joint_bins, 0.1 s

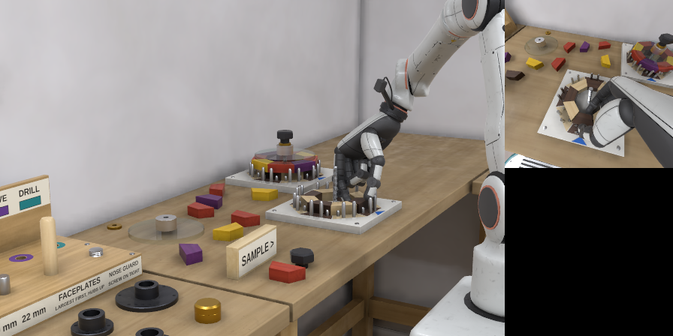R joints 48 15 105 13 73 -68, 469 -253 48, -23 45 -86, 95 -9 -31, 18, tips 24 40 175, 21 96 178, 10 63 92, -14 59 81, -31 58 74. Torso joints 398. Base. Camera -227 1308 503, 52 -83 -22, -85 -53 -1

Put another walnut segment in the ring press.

128 127 126 126 132 129 62 128 126 128 128 128 128 128 128 131 128 128 127 128 129 127 128 128 128 128
